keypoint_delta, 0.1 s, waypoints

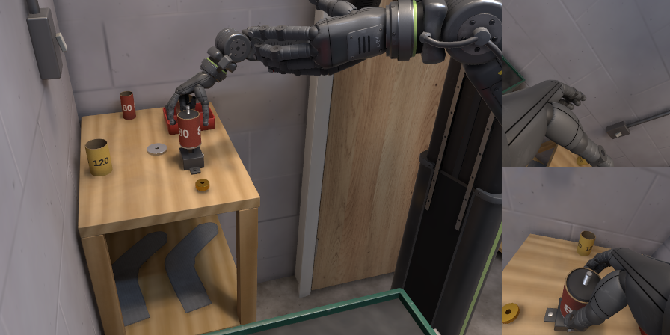R -143 499 978, -3 90 -43, -100 1 7, 63, tips 12 1 105, 20 77 105, 6 77 105, -8 34 53, -18 34 48. L 44 149 560, -67 -2 74, 72 -28 64, 81, tips 13 10 103, 18 -89 104, 3 -89 105, -11 -90 102, -24 -88 86. Base. Camera 1474, 0 54 84, 100 0 0

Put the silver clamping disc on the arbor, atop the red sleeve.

R500490506496500498504500498t500500500i500500500m500500500r500500503l500500500 L500500499500500500500500500 B500500500
